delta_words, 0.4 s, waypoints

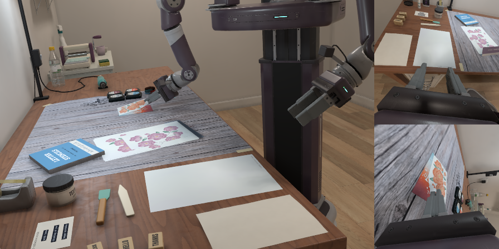R -197 394 1526, -82 51 26, -45 -86 25, 1. L 236 292 867, -81 59 -4, -6 -1 100, 50. Camera 429, -3 32 95, 100 10 0

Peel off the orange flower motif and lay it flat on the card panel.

R right 2 down 12 tipaway 0 close 1 L right 1 near 1 tipaway 0
